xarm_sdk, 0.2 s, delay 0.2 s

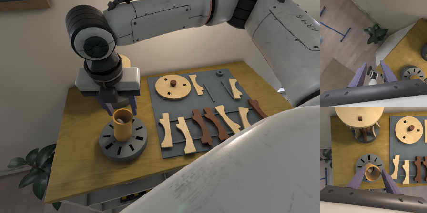R 434 -92 178, 18 -7 -98, -49 -87 -3, 61. L 500 300 248, 0 0 -100, 50 -87 0, 50. Base. Head -32 50. Camera 135 -41 533, 54 -34 -77, -53 -85 0
right.set_servo_cartesian([433.6, -92.1, 178.4, -178.4, -11.2, -29.7])
right.set_gripper_position(407)
left.set_servo_cartesian([500.4, 299.7, 248.4, -180.0, 0.2, 30.0])
left.set_gripper_position(335)
base.move(0.0, 0.0, 0.0)
head.move(-32.2, 50.1)

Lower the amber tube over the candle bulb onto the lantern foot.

right.set_servo_cartesian([388.5, -183.7, 150.3, -180.1, -3.6, -28.8])
right.set_gripper_position(248)
left.set_servo_cartesian([500.3, 299.3, 248.2, -179.9, 0.2, 30.0])
